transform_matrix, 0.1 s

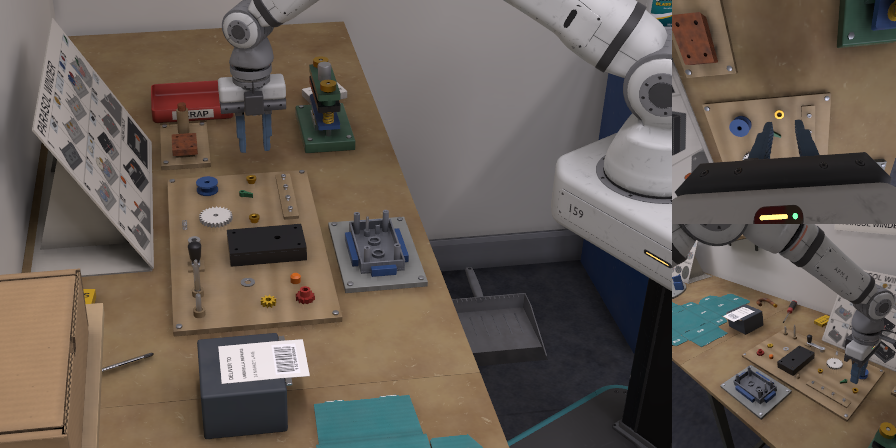R 406 -573 77, -1 0 -100, -88 47 1, 31. Base. Camera 1316 889 1020, -50 -67 -54, -80 60 0
matrix: -0.472 -0.881 -0.009 0.406 -0.881 0.472 0.003 -0.573 0.001 0.009 -1.000 0.077; gripper: 0.031
base: 0.000 0.000 0.000

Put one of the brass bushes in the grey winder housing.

matrix: -0.473 -0.881 -0.009 0.407 -0.881 0.472 0.003 -0.573 0.001 0.009 -1.000 0.073
